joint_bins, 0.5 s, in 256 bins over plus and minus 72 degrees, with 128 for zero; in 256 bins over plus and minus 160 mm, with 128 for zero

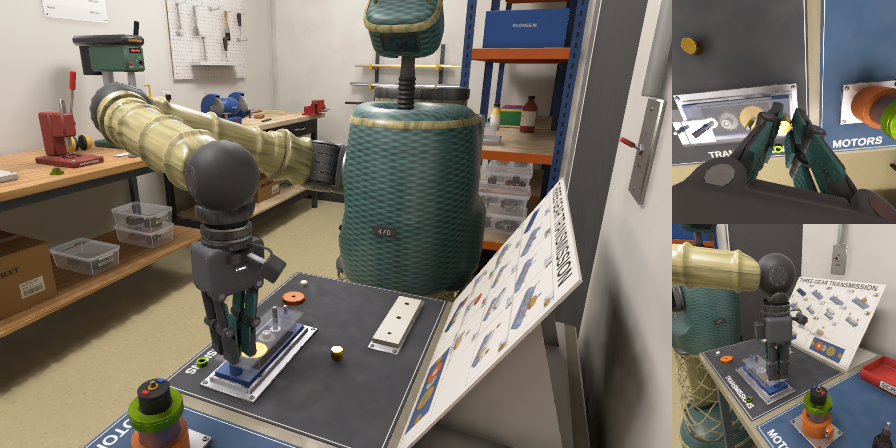R joints 113 32 74 98 108 84 -4, 754 -57 72, 1 0 -100, 91 -41 1, 15. Torso joints 486. Camera 1208 270 429, -88 -35 -32, -37 93 1

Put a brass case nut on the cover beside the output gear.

135 126 118 128 134 122 226 18 128
